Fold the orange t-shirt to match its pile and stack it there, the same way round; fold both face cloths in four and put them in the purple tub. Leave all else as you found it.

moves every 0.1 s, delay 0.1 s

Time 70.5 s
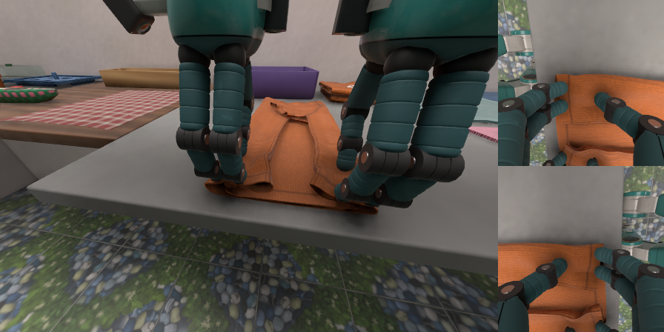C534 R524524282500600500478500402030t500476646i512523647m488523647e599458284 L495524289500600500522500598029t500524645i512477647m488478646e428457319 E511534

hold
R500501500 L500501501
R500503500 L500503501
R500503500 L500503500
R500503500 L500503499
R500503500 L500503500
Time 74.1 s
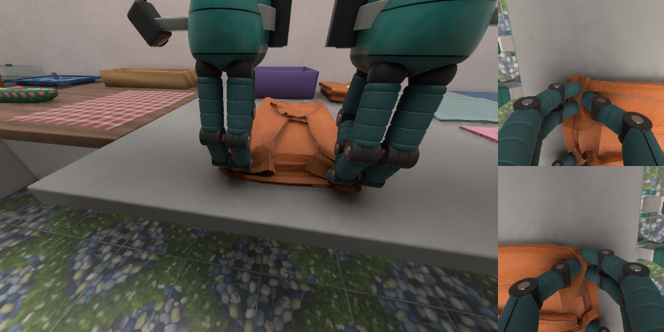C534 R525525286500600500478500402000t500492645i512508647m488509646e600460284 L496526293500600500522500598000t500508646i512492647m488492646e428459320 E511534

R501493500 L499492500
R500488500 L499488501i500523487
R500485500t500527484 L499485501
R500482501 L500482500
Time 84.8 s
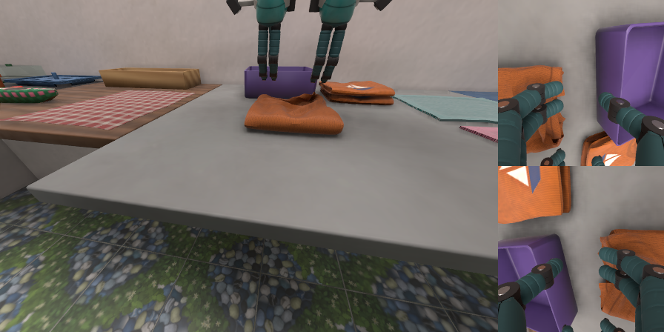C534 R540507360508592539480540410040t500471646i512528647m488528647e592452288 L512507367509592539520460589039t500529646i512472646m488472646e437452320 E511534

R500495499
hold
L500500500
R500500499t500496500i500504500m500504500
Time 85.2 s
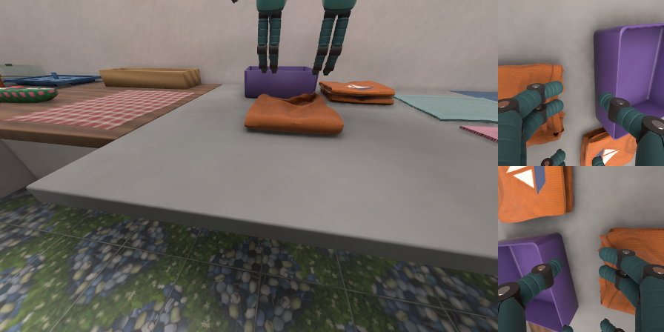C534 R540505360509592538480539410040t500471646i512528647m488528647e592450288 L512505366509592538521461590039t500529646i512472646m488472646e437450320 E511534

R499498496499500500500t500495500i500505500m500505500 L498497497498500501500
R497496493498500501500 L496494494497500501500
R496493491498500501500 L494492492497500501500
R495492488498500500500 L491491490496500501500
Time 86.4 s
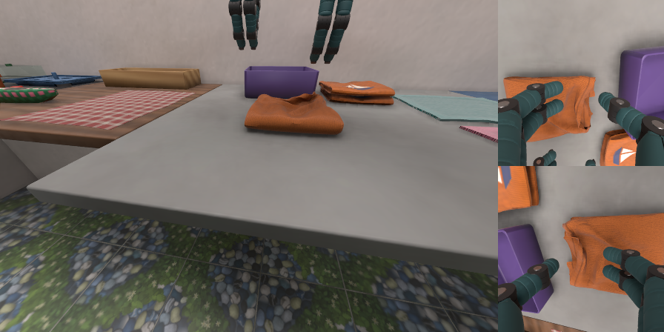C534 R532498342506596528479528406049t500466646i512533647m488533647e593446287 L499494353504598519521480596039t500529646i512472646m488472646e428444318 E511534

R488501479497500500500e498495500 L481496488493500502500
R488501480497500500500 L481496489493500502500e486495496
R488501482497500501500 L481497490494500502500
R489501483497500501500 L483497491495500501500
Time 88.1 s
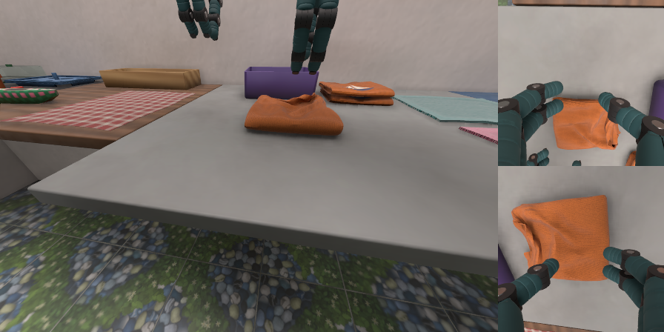C534 R521501324504598519478519404049t500466646i512533647m488533647e589446288 L482492343500600500522501598039t500529646i512472646m488472646e415443314 E511534

R496517496497499501500
R497518495
R498520496497500500500
R498521496497500500500
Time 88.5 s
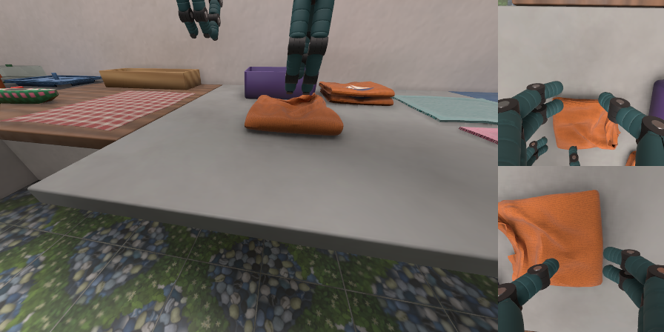C534 R519509322503599515479515403049t500466646i512533647m488533647e589450289 L482492343500600500522501598039t500529646i512472646m488472646e415443314 E511534

R499521498497500501500
R500520498
R500518499498500500500
R500517499
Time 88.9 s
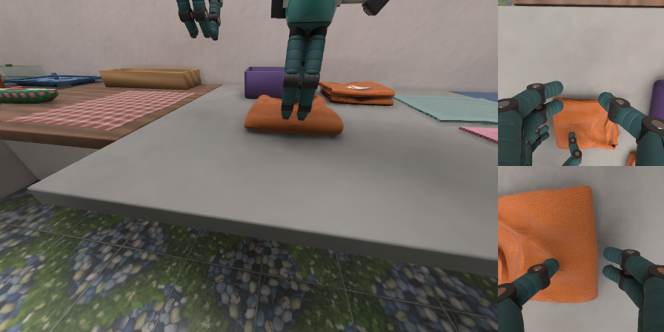C534 R518518321502599511479511403049t500466646i512533647m488533647e588456290 L482492343500600500522501598039t500529646i512472646m488472646e415443314 E511534

R500515500
R500511500
R500506500500500501500
hold
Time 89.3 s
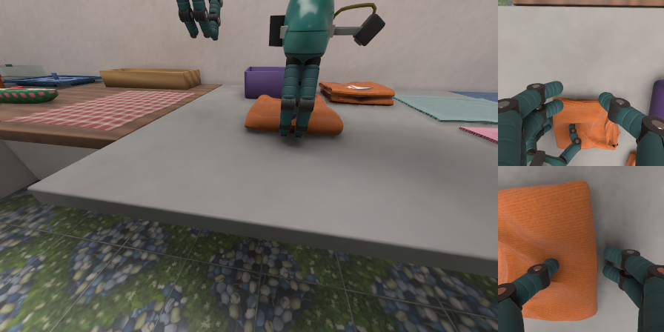C534 R518524321502600509479510403049t500466646i512533647m488533647e588460290 L482492343500600500522501598039t500529646i512472646m488472646e415443314 E511534

hold
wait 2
R500501500
R500502500
R500502500
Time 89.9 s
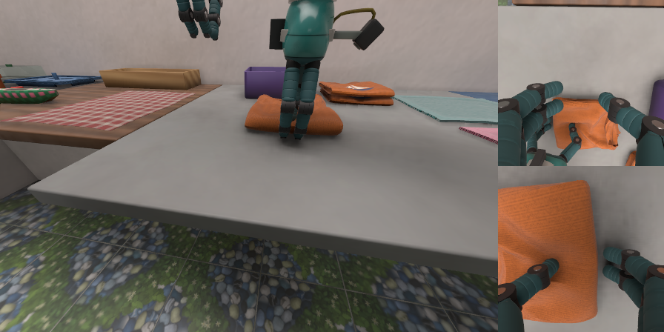C534 R518525321502600510479510403049t500466646i512533647m488533647e588460290 L482492343500600500522501598039t500529646i512472646m488472646e415443314 E511534

R500502500t500499499
hold
R501502500
hold
hold
Rt500500501
Rm500501500
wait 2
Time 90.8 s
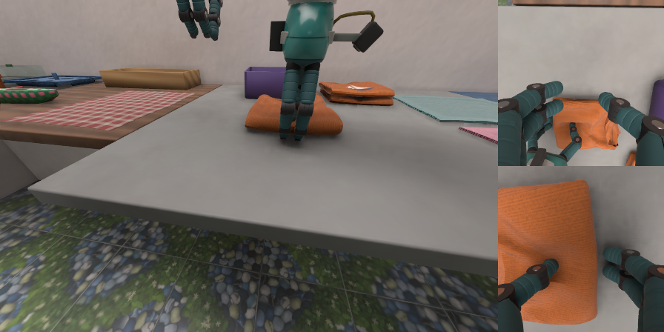C534 R518525321501600509479510403050t500466645i512533646m488533647e588461290 L482492343500600500522500598039t500529646i512472646m488472646e415443314 E511534

R500502501t500505500i500495500m500495500
R501502502502500499500
R501502503503499499500t500505500m500495500
R501502503503499499500t500505500i500495500m500495500
R501502502503500499500t500505500m500495500
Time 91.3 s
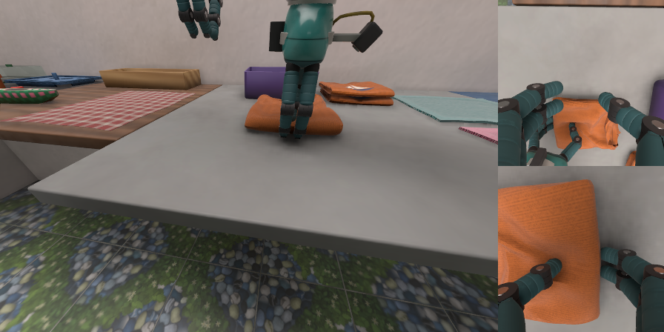C534 R518525322502599512480513403041t500470646i512528646m488528647e588460290 L482492343500600500522500598039t500529646i512472646m488472646e415443314 E511534

R501502503503500499500t500505500i500496500m500495500
R501502503503500499500t500505500i500496500m500495500
R501502503503500499500t500505500i500496500m500495500
R501502503503500499500t500505500i500496500m500496500
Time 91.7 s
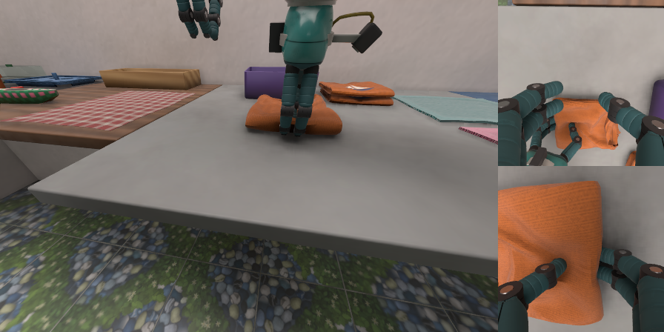C534 R519525323504599517480517404030t500476646i512524646m488522646e588460290 L482492343500600500522500598039t500529646i512472646m488472646e415443314 E511534

R501501502503500499500t500505500i500496501m500496501
R501501502503500499500t500505500i500496501m500496501
R501502503503500499500t500506500i500496500m500495500
R501502503503500499500t500506500i500495500m500494500
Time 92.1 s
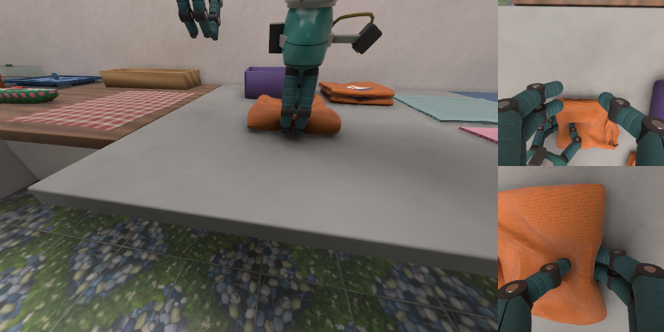C534 R519525324505598521480522404020t500481646i512519647m488518647e588460290 L482492343500600500522500598039t500529646i512472646m488472646e415443314 E511534

R501501503503500500500t500506500i500495500m500494500
R501501503503500500500t500506499i500495500m500495500
R501502503503500499500t500507499i500495500m500494499
Rt500507499i500495500m500493499
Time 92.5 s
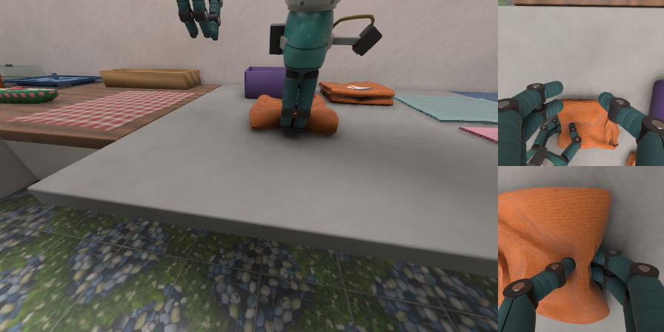C534 R519525325505597525480526405011t500486646i512514647m488513647e588460290 L482492343500600500522500598039t500529646i512472646m488472646e415443314 E511534

R500501501t500501500i500494500
Ri500494499m500493499
Rt500501499i500493499m500498499
R500502501i500493499
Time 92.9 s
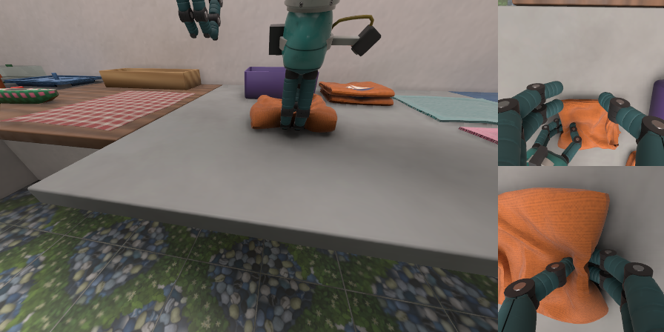C534 R519525326506596526481527406008t500485647i512510647m488510648e588460290 L482492343500600500522500598039t500529646i512472646m488472646e415443314 E511534

hold
Ri500493499
Ri500493499
R500502500i500497498m500498499
Rt500515494i500489495m500489496
Rt500525488i500481490m500481492
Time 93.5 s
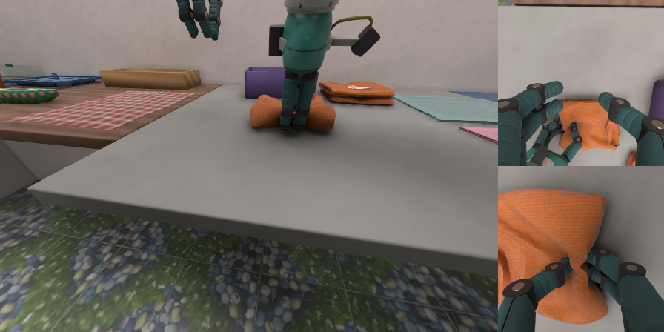C534 R519525326506596527481527406008t500484647i512507648m488511647e588460290 L482492343500600500522500598039t500529646i512472646m488472646e415443314 E511534

R500502500500500500500t500531482i500476486m500477488
hold
Ri500477487
R500499500m500481490
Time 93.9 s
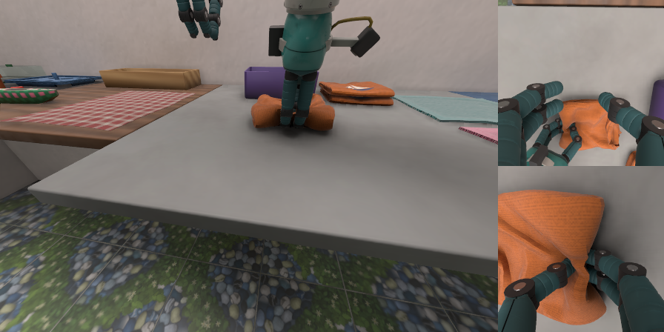C534 R519526326506596527480528406001t500488645i512505646m488506645e588460290 L482492343500600500522500598039t500529646i512472646m488472646e415443314 E511534

R501495501
R501492501
R501487502
R501484503
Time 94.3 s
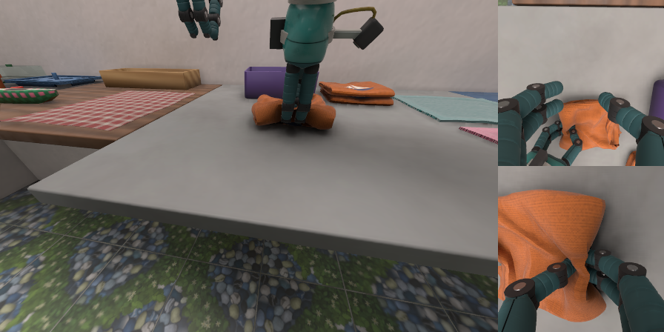C534 R519523326506596527481527406000t500488645i512505646m488506645e588459290 L482492343500600500522501598039t500529646i512472646m488472646e415443314 E511534

R501481504501500500500
R500479504
R501477505
R502476507
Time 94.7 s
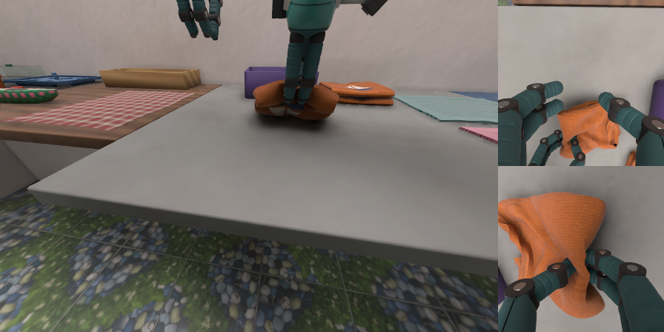C534 R520514328506596527481528406000t500488645i512505646m488506645e588454290 L482492343500600500522500598039t500529646i512472646m488472646e415443314 E511534

R502476509499500500500
R502475510498500501500
R502475512498500501500
R502475513498500500500
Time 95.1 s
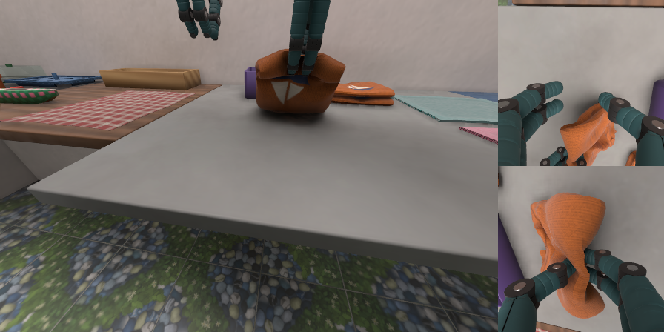C534 R521503332505597525480526405000t500488645i512505646m488506645e588449289 L482492343500600500522500598039t500529646i512472646m488472646e415443314 E511534

R502475513498500500500
R503476514498500500500
R503476513
R503476512499500501500e495486499
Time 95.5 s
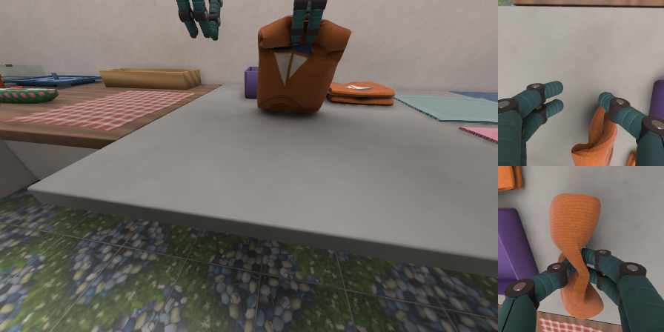C534 R522493338505597522480523405000t500488645i512505646m488506645e586445289 L482492343500600500522501598039t500529646i512472646m488472646e415443314 E511534

R504476511
R505477511
R505480510
R505481509499500500500
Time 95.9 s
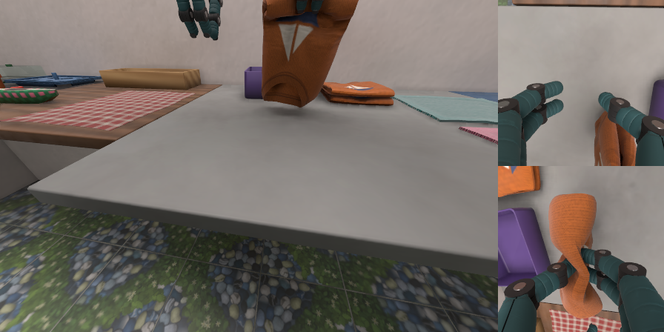C534 R524482342504598521480521404000t500488645i512505646m488506645e583439289 L482492343500600500522501598039t500529646i512472646m488472646e415443314 E511534

R504482508
R504485507
R504487506
R503489505
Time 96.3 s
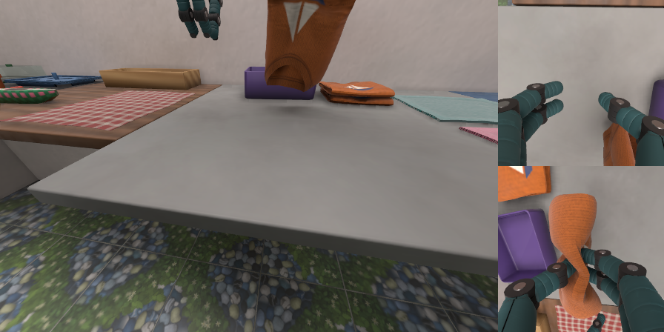C534 R526475346504598520480520404000t500488645i512505646m488506645e581436289 L482492343500600500522500598039t500529646i512472646m488472646e415443314 E511534

R502494503
hold
hold
hold
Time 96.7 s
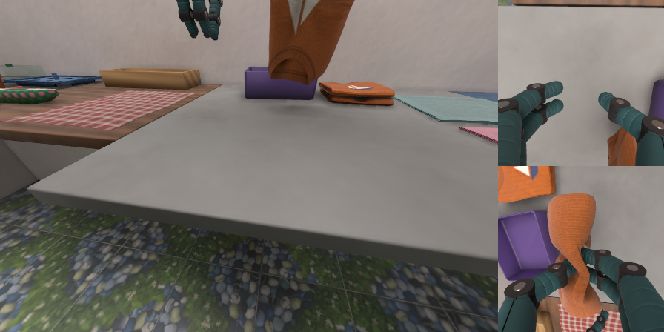C534 R526473347504598520480520404000t500488645i512505646m488506645e580435289 L482492343500600500522501598039t500529646i512472646m488472646e415443314 E511534

hold
hold
hold
hold
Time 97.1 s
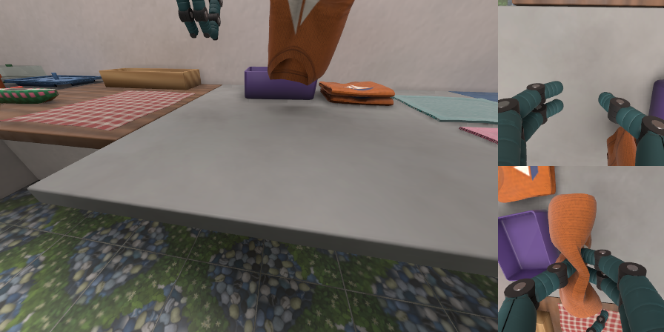C534 R526473347504598520480520404000t500488645i512505646m488506645e580435289 L482492343500600500522501598039t500529646i512472646m488472646e415443314 E511534

hold
hold
hold
hold
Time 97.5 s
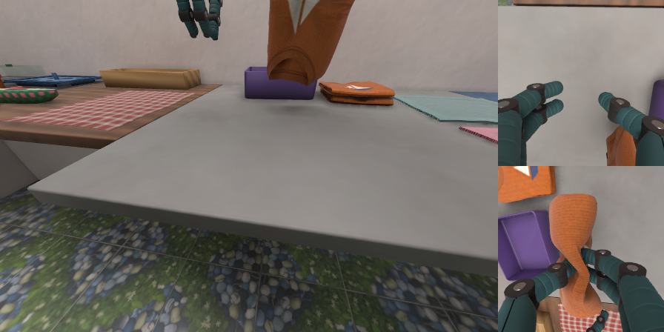C534 R526473347504598520480520404000t500488645i512505646m488506645e580435289 L482492343500600500522501598039t500529646i512472646m488472646e415443314 E511534

hold
hold
hold
hold
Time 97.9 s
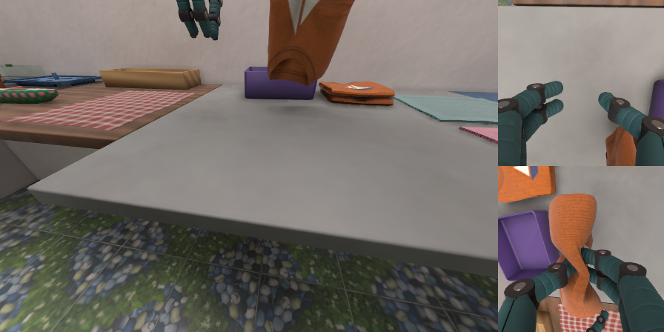C534 R526473347504598520480520404000t500488645i512505646m488506645e580435289 L482492343500600500522501598039t500529646i512472646m488472646e415443314 E511534

hold
hold
hold
hold
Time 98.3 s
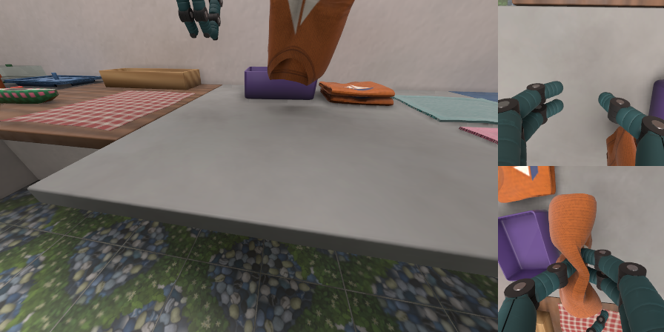C534 R526473347504598520480520404000t500488645i512505646m488506645e580435289 L482492343500600500522501598039t500529646i512472646m488472646e415443314 E511534

hold
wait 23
E499499
E484489
E456471
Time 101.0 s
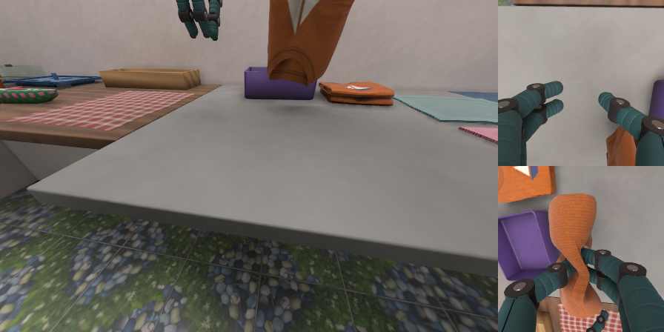C534 R526473347504598520481520404000t500488645i512505646m488506645e580435289 L481492343500600500522501598039t500529646i512472646m488472646e414443313 E511534

E427451
E411441
E418445
E444463
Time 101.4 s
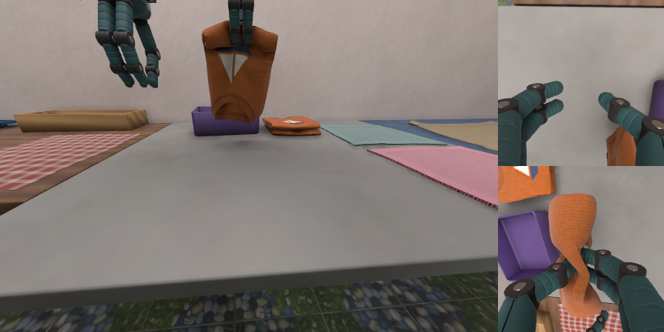C522 R490477349498598520510520403000t500488645i512505646m488506645e559439309 L448497331500600499492501600039t500529646i512472646m488472646e393448283 E494523

hold
hold
hold
hold
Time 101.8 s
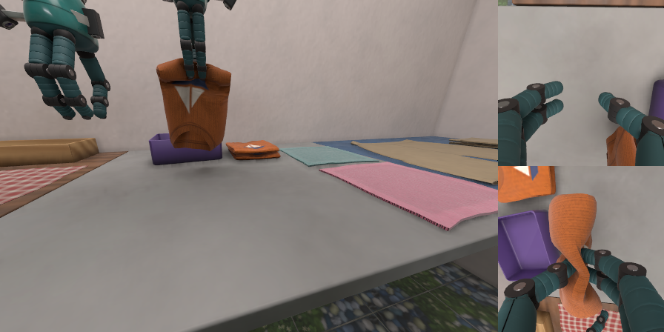C517 R473479346495598520524520405000t500488645i512505646m488506645e547441317 L434499323500600499478501597039t500529646i512472646m488472646e386450268 E486517

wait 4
R505498502500507502500
R511496505500514504500
R513495506500515504500
R512495506501515504500
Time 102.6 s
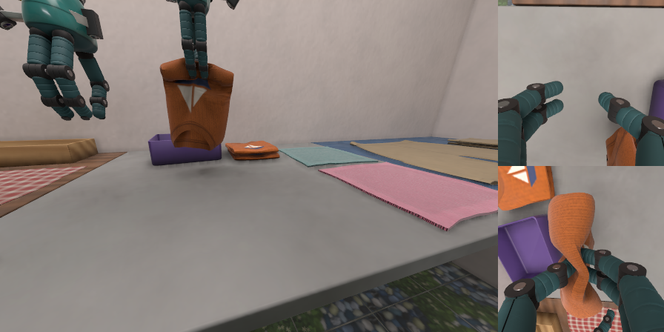C517 R475479347494598521513521403000t500488645i512505646m488506645e549441317 L434499323500600499477501597039t500529646i512472646m488472646e386450267 E486517

R512496506501516504500e514495499
R512496506500516505500
R511495507500516505500
R511497506501515504500
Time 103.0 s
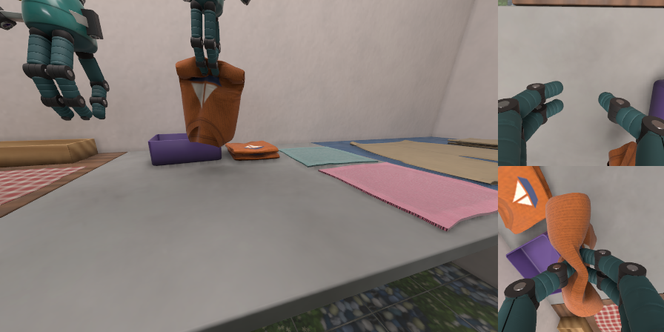C517 R480477350493597523488522403000t500488645i512505646m488506645e555440317 L434499323500600499477500597039t500529646i512472646m488472646e386450267 E486517

R511497506501515504500
R511496507500516504500
R510496507500516504500
R510497506501516505500
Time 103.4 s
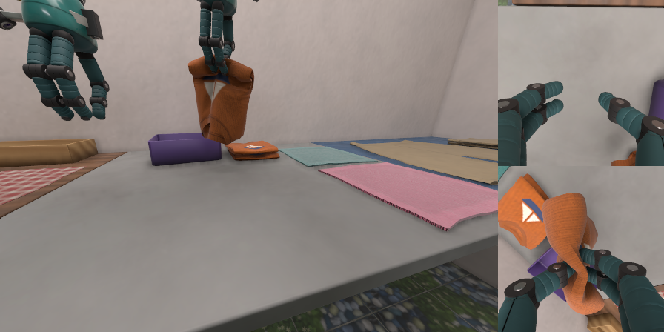C517 R485475352493596526464521409000t500488645i512505646m488506645e559440317 L434499323500600499477501597039t500529646i512472646m488472646e386450267 E486517

R510498506501515505500
R510498507501515505500
R510498507501516506500
R511498507500516506500
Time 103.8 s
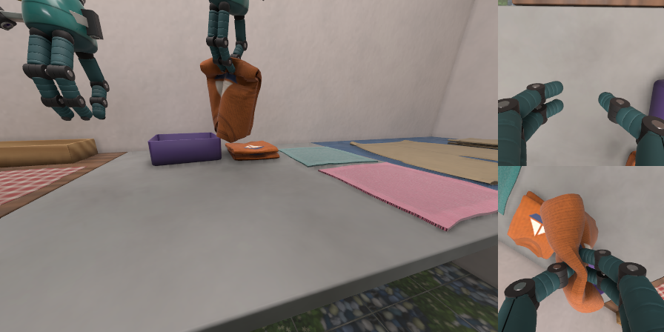C517 R489474355492595529442519420000t500488645i512505646m488506645e563440317 L434499323500600499477501597039t500529646i512472646m488472646e386450267 E486517

R510498507500516506500e511499498
R510498508500516507500e511498498
R510498507501516507500
R510498507501516507500
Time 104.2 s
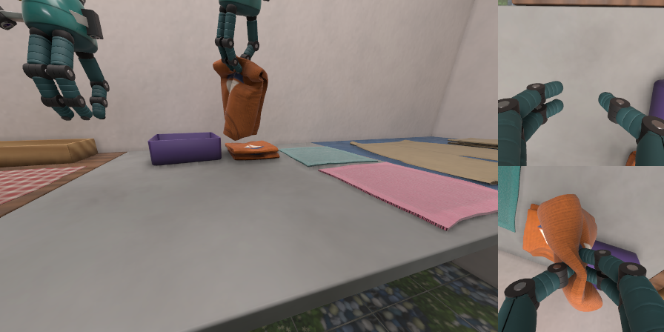C517 R494473359490594531423513437000t500488645i512505646m488506645e568440316 L434499323500600499477501597039t500529646i512472646m488472646e386450267 E486517

R509499507500515506500
R509498508500516506500
R509498508501516507500
R509499508501516507500
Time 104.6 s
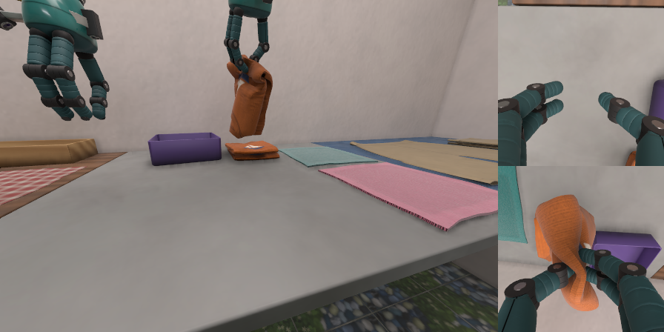C517 R498472362489593535409505458000t500489645i512505646m488506645e572441316 L434499323500600499477501597039t500529646i512472646m488472646e386450267 E486517

R508499508500516506500
R507499508500515506500
R506499508501515507500
R506499508501516507500e506499498
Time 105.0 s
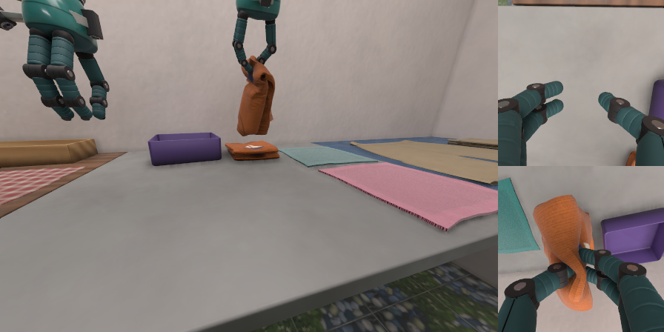C517 R502472366488592538402495481000t500489645i512505646m488506645e575442315 L434499323500600499477501597039t500529646i512472646m488472646e386450267 E486517

R506499508501516507500e505498498
R506500509501515508500
R505501509501514508500
R505500509501514509500
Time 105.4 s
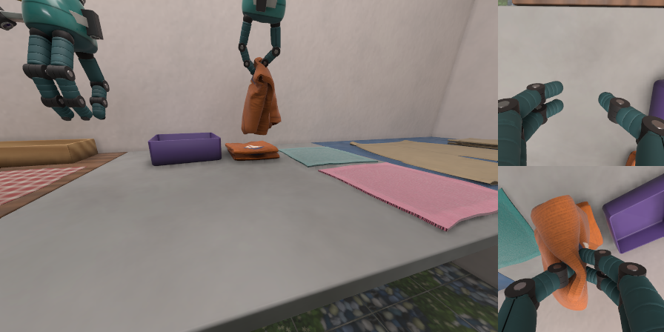C517 R504472370487589543401484505000t500489645i512505646m488506645e577442315 L434499323500600499477501597039t500529646i512472646m488472646e386450267 E486517

R505500509501514510500
R505500509501515509500
R504500509501515509500
R504500510501514510500
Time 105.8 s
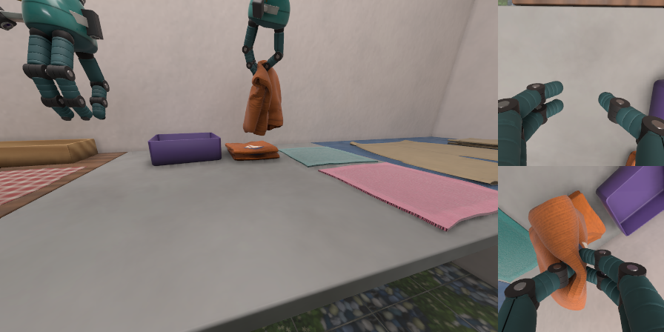C517 R506472374485587547408470526000t500489645i512505646m488506645e580443315 L434499323500600499477501597039t500529646i512472646m488472646e386450267 E486517

R504500510501514509500
R503500511501514509500
R502500512501514509500
R502500512501514509500e500500500
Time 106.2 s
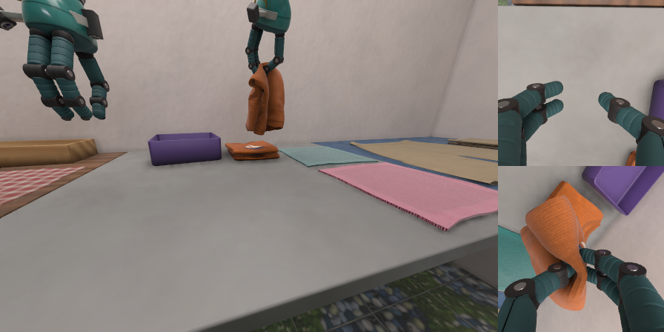C517 R508472379484584552421457544000t500489645i512505647m488506645e581445315 L434499323500600499477500597039t500529646i512472646m488472646e386450267 E486517

R500500512502514510500
R500500512502514510500
R500500512502513509500
R499500513502511509500
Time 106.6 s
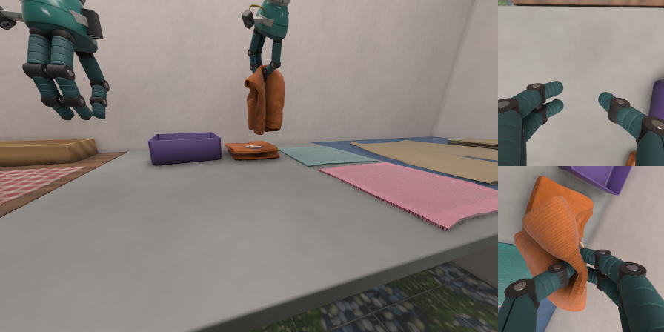C517 R508472384483580557439446558000t500489645i512505647m488506645e581446315 L434499323500600499477500597039t500529646i512472646m488472646e386450267 E486517

R497500515504509509500
R497501517505508509500
R497502518505508509500
R496502519505508510500
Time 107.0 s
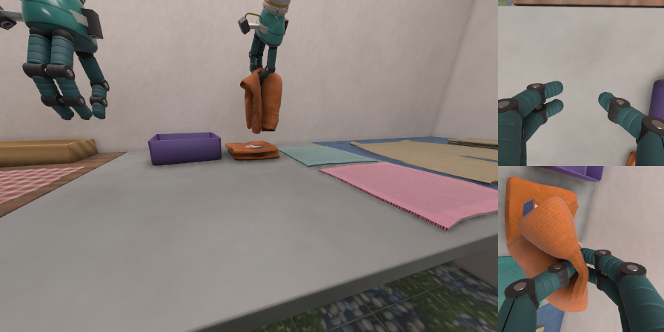C517 R507472391482575564456436563000t500489645i512505647m488506645e580448316 L434499323500600499477500597039t500529646i512472646m488472646e386450267 E486517

R495502520505507510500
R495502520505507509500
R495501520505508509500e492503503
R495502521506507508500
